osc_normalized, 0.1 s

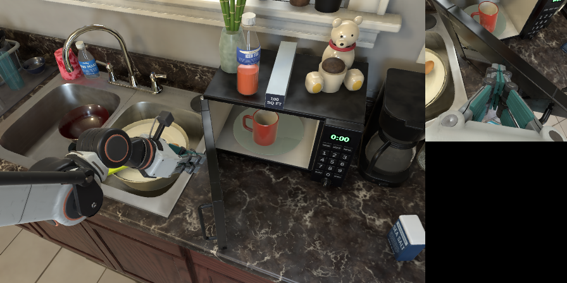R 301 -425 1141, 18 -66 -73, -97 -26 -1, 0. Camera -177 -321 1742, 64 -21 -74, -38 -92 -7

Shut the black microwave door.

[-0.025, -0.123, -0.001, 0.000, 0.000, 0.000, 1.00]
